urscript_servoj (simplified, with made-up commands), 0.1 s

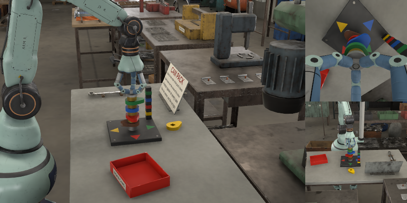R joints -13 -5 117 -3 57 1, 343 75 166, 0 0 -100, 97 22 0, 14, tips 0 -15 132, 13 7 132, -13 7 132. Torso joints 162. Base. Camera 186 -1155 640, 17 91 -38, 98 -19 0
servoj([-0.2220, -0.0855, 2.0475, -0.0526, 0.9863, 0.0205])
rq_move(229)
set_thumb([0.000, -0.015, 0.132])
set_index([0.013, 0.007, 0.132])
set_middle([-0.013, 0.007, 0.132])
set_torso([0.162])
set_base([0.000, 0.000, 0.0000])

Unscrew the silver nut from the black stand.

servoj([-0.2263, -0.0873, 2.0473, -0.0612, 0.9858, -0.4855])
rq_move(254)
set_thumb([0.000, -0.010, 0.129])
set_index([0.006, 0.003, 0.127])
set_middle([-0.005, 0.003, 0.127])
